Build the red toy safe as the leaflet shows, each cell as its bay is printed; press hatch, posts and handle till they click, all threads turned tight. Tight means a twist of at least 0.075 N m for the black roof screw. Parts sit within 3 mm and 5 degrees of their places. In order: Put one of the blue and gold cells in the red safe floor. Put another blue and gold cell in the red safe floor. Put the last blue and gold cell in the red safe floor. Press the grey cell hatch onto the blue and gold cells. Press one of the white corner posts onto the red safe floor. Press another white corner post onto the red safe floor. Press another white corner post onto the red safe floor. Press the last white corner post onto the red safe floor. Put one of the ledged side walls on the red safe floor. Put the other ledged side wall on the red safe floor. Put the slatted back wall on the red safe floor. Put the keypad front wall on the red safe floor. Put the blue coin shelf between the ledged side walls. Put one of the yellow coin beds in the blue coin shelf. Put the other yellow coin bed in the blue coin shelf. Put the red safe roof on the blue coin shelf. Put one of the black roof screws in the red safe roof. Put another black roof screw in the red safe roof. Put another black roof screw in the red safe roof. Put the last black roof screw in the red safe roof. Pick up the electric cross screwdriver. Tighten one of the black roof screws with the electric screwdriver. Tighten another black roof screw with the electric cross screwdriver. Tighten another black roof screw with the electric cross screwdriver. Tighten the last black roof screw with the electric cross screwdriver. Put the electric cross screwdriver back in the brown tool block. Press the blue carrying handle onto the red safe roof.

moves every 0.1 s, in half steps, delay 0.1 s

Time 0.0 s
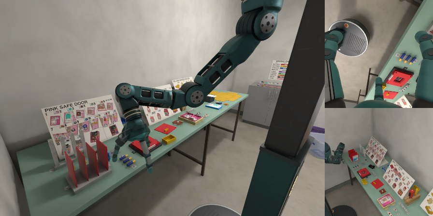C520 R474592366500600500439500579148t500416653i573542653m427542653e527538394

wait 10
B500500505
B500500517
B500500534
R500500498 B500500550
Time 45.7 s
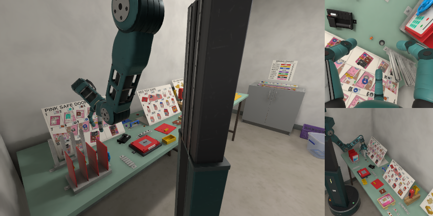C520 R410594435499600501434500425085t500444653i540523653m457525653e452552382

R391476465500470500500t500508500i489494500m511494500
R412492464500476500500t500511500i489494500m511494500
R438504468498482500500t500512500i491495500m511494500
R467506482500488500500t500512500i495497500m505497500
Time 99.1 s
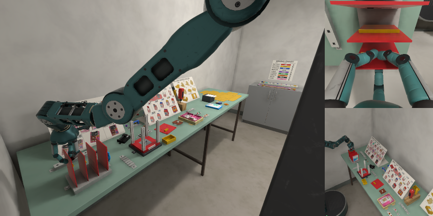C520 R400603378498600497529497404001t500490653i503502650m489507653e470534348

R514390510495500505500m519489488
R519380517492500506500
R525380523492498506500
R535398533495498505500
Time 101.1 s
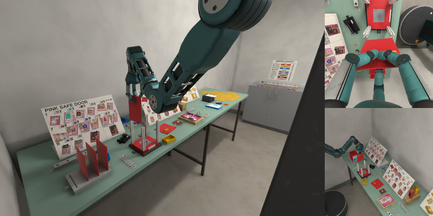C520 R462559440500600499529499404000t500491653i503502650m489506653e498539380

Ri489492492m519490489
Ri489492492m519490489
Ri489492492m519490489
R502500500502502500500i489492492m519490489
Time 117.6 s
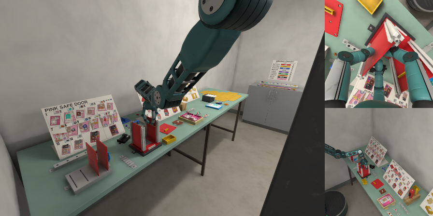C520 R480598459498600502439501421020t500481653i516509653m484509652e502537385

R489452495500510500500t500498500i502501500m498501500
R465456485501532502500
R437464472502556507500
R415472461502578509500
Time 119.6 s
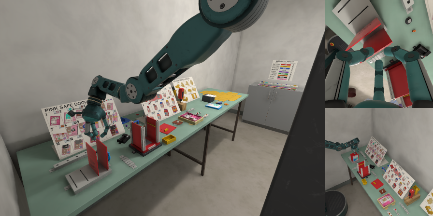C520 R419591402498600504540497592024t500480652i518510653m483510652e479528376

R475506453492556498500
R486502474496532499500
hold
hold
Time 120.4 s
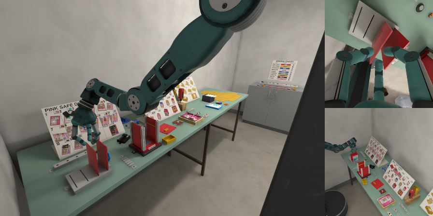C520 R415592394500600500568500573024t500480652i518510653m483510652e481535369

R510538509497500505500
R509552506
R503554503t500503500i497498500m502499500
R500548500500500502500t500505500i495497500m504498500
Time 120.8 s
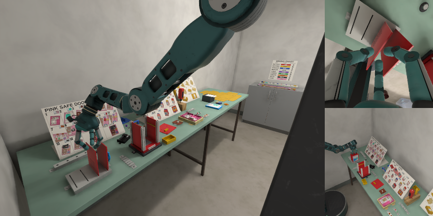C520 R416601395498600498568503573024t500480652i518510653m483510652e482536370

R498534500t500505500
R498518500t500505500i495497500m504498500
R500508500t500505500i495497500m504498500
Rt500505500i495497500m504498500
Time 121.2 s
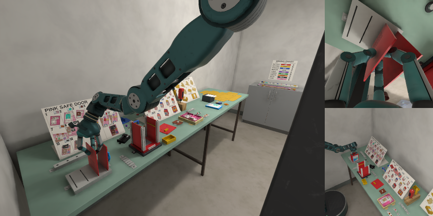C520 R416607395497600498568503573013t500486653i512507653m487508652e481535371

Rt500505500i495497499m504498500
R500500500t500501500i494497499m504498500
Rt500500499i494497499m504498500
Rt500505498i495497497m503498498
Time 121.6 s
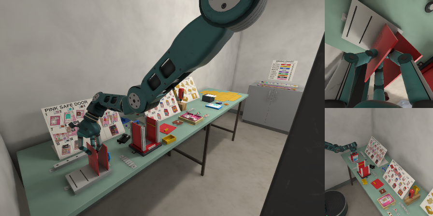C520 R416607395497600498568503573006t500489653i509505653m490506653e481535371

Rt500510495i490494493m509495494
Rt500515493i485491489m514492490
Rt500515492i484491488
Ri485491489
hold
R500498500
R500492500
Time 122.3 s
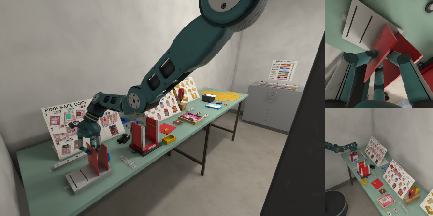C520 R416607395497600498568503573000t500489653i506504652m493504651e481535371

R502480500
R501462502
R501442502500502500500
R498418508498510501500
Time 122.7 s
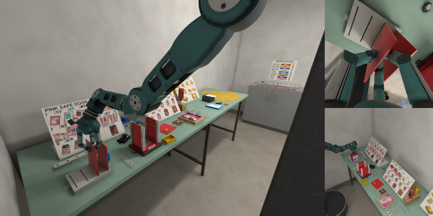C520 R416601395497600498568503573000t500489653i506503652m493504651e482536370

R497400514497520505500
R497386522494530507500t500515492i486492491m511494493
R502382527494538507500
R510396535495540505500
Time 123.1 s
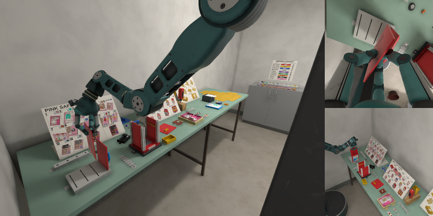C520 R415580398492600496580508560000t500489653i506503652m493504651e484537370

R523416543494540501500
R540436557495546497500
R554452573498554493500
R570466585498558489500
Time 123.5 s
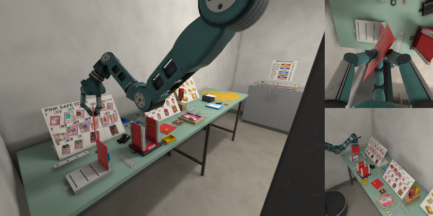C520 R421563409491599496594510531000t500489653i506503652m493504651e486535375

R578474593500560490500
R581482596500562492500
R583486599500562492500
R583490599502562492500
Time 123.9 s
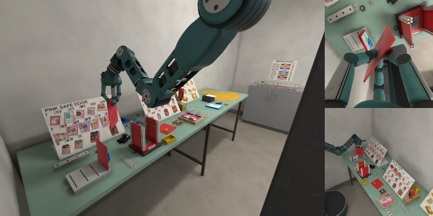C520 R438558429496600497599504487000t500489653i506503652m493504651e492534382

R583492597501562494500
R580496592501560496500
R576498586501554496500t500516491m511494493
R559504568503542497500
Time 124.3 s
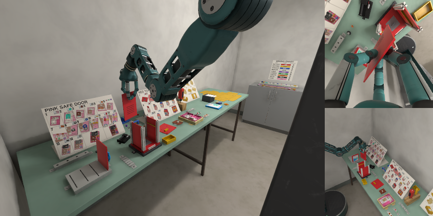C520 R455557449498600498584500445000t500489653i506503652m493504651e498532389

R541508549503528497500
R519514523502514499500
R504514507
R499512498
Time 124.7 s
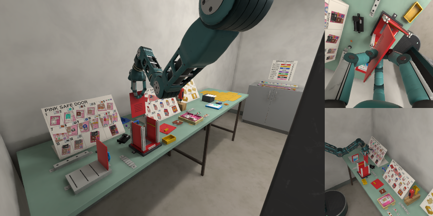C520 R462559458499600499573500431000t500489653i506503652m493504651e501530393

Ri487492491m511495494
hold
hold
R504502501505502503500
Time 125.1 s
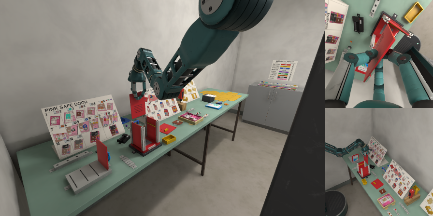C520 R462560458500600500573500431000t500489653i506504652m493504651e502531392

R506506499509504506500
R506510499507504506500
R502512499503502503500
R502514500501500502500
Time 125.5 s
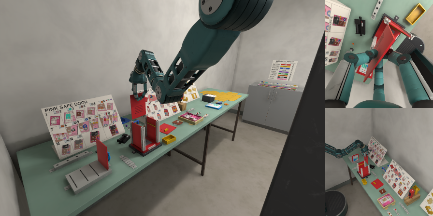C520 R463561458496600504571506430000t500489653i506504652m493504651e503534390

R500516500
R500518500
R500518500t500517490m511495494
R500512500m510495494
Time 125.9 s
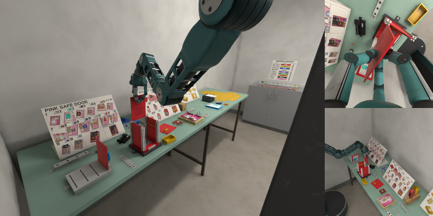C520 R463565458495600504571506430000t500489653i506504652m493504651e504535389

hold
Ri487492492m511495494
Ri487492492m511495494
R500502500i487492492m511496494
R500520500m510496494
R500542500m510496494
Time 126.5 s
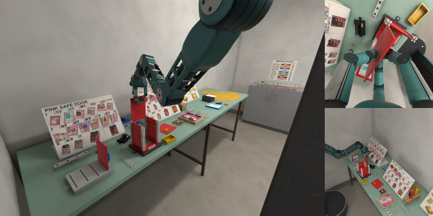C520 R463566458495600505571506430000t500490652i506504652m493504651e504536388

R500560498m511496494
R500568500m510496494
R500572500m510496494
R500574500m510496494
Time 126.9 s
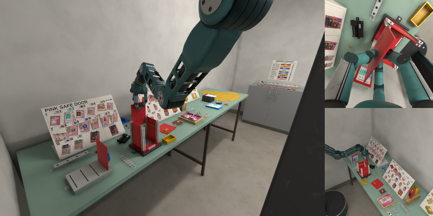C520 R463577458496600504571506430000t500490652i506504652m493504651e506538386

R500574500m510496494
R500570500m510496494
R502560499m510496494
R500546498m510496495
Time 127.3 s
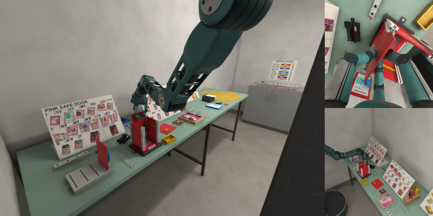C520 R463591458496600504571506430000t500490652i506504652m493504651e506540384

R500532500m510496495
R500522500t500513493i490494494m508497496
Rt500505498i497498498m503499499
Rt500499500i501500500m499500500
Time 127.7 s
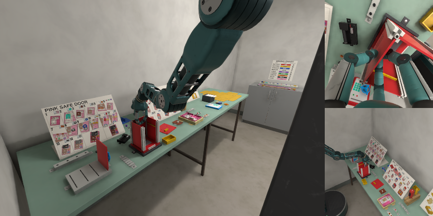C520 R463601458496600504571506430000t500490652i506504652m493504651e507540384

Rt500499500i501501500m499501500
Rt500499499i502501499m498501499
Rt500499499m498501499
Rt500495499i507504500m494503500
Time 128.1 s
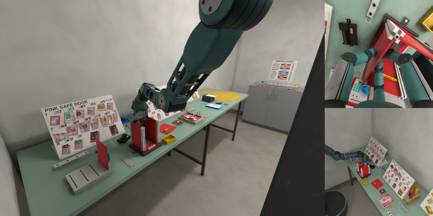C520 R463601458495600505571506430005t500487653i508505652m492505651e507540384

Rt500493499i509505500m493504501
Rt500495500i507504501m494503502
R500496500t500499500
R500484500
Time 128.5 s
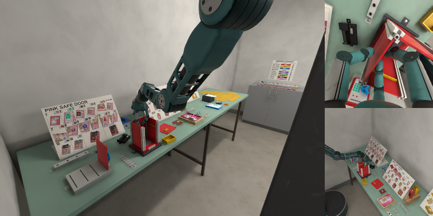C520 R463601458495600505571506430020t500480652i516509652m485509652e507540384

R500468500
R499456498
R494450492500496500500t500497500i503502500m497502500
R480452474500478498500t500495500i504502500m495503500
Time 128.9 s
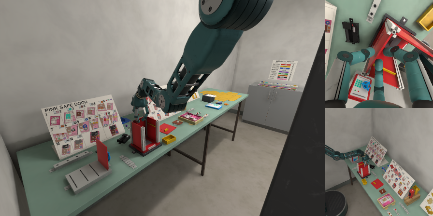C520 R463594458495600505571507430020t500482652i516509652m485509652e507541383

R460460453499460496500
R440470428499440496500
R428480408499424496500
R424496397499414494500
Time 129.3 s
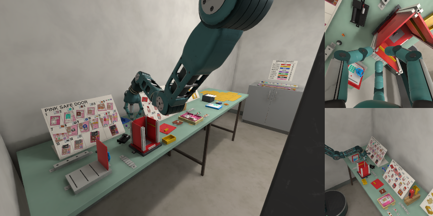C520 R455586449496600504587505451029t500477652i520511652m480511652e504541381

R423508395499412496500
R423516395497412495500
R425520395497412495500
R426522398497414497500
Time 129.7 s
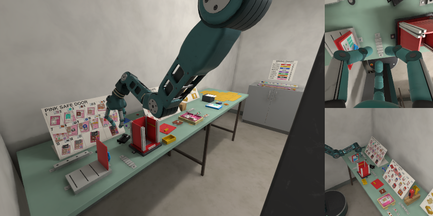C520 R438588424499600503598500520030t500477652i520511652m480512652e498542376

R429522402496420499500
R443516422496434499500
R458512442497452497500
R479506470496474499500
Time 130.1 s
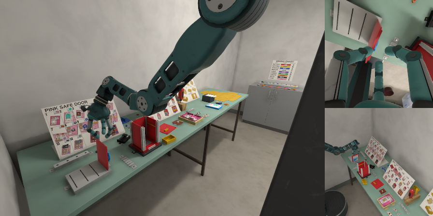C520 R426591406500600501576499565030t500477652i520511652m480512652e488538373

R494502490
hold
hold
hold
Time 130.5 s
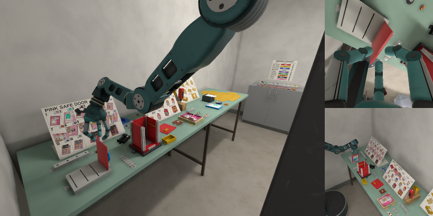C520 R423592403500600499568500573030t500477652i520511652m480512652e485536373

hold
R511508507497502505500
R521520515491502512500
R518542513
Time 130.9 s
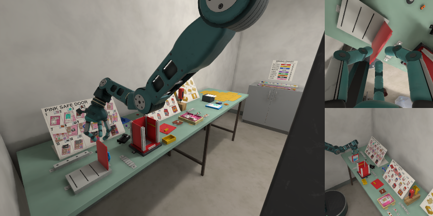C520 R424594403498600498569503572030t500477652i520511652m480512652e486537373

R505560503t500502500i498499500m502499500
R499562498t500504500i496498500m504498500
R497548497t500504500
R496526499t500504500i496498500m504498500
